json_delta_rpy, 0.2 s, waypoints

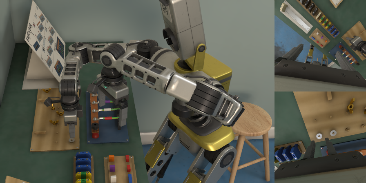R 420 -206 56, -2 1 -100, -49 -87 0, 34. L 401 46 311, 0 0 -100, 0 -100 0, 110. Base. Camera 984 928 1152, -50 -64 -58, -81 59 4

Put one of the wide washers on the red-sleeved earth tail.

{"right": {"position": {"x": 5.2, "y": 0.5, "z": -14.0}, "rotation": {"roll": -0.4, "pitch": -0.9, "yaw": -0.2}}, "left": {"position": {"x": -0.1, "y": -0.1, "z": 0.0}}, "base": {"forward": -0.1, "left": 0.0, "turn_left": 0.0}}
